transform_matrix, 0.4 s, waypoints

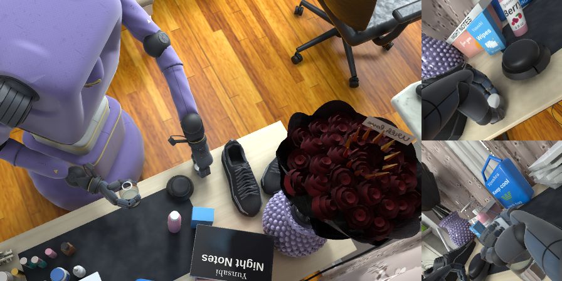R 429 -282 825, 82 57 -8, 58 -82 0, 35, tips 17 19 104, 26 69 106, 7 69 106. L 597 -103 735, 0 0 -100, -76 65 0, 27, tips 17 -15 106, 26 -58 107, 7 -58 107. Camera 701 -665 2337, -6 39 -92, 95 32 8
right matrix: 0.064 0.576 0.815 0.429 0.051 -0.818 0.573 -0.282 0.997 0.005 -0.081 0.825; gripper: 0.035; thumb: 0.017 0.019 0.104; index: 0.026 0.069 0.106; middle: 0.007 0.069 0.106
left matrix: -0.645 -0.764 0.000 0.597 -0.764 0.645 0.001 -0.103 -0.001 0.001 -1.000 0.735; gripper: 0.027; thumb: 0.017 -0.015 0.106; index: 0.026 -0.058 0.107; middle: 0.007 -0.058 0.107

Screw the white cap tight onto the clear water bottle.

right matrix: 0.064 0.575 0.816 0.428 0.050 -0.818 0.573 -0.282 0.997 0.004 -0.081 0.826; gripper: 0.020; thumb: 0.019 0.042 0.098; index: 0.026 0.050 0.101; middle: 0.007 0.060 0.104
left matrix: -0.642 -0.767 -0.001 0.597 -0.767 0.642 0.003 -0.100 -0.002 0.003 -1.000 0.735; gripper: 0.008; thumb: 0.019 -0.043 0.098; index: 0.026 -0.040 0.099; middle: 0.007 -0.047 0.103
